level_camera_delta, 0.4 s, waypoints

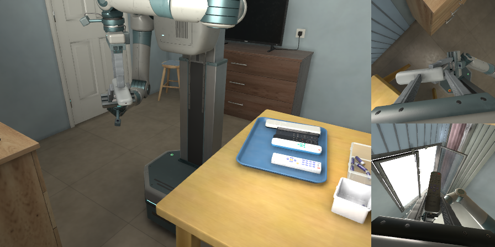R -231 318 937, 27 -61 -75, 94 1 33, 45. L -230 286 931, -3 100 7, -34 -7 94, 77. Camera 526, 0 44 90, 100 0 0

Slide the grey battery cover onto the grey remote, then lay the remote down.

R500499500499500500490 L502492498507500502501
